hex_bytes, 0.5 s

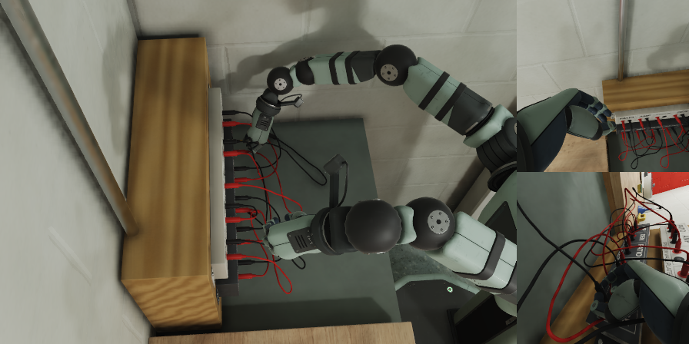R -32 1221 794, -46 88 13, -11 8 -99, 2, tips 13 28 91, 15 47 93, 5 38 53, -9 36 46. L 33 776 357, -8 79 60, 90 -20 39, 9, tips 13 -29 105, 18 -50 105, 3 -50 105, -10 -51 102. Base. Camera 1363, -1 87 50, 100 1 0

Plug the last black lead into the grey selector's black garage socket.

7CE8198116DB8707DCFFF800800800800800800800800800800800800800800800800800800E3C800800800800800800800800800800800800800800800
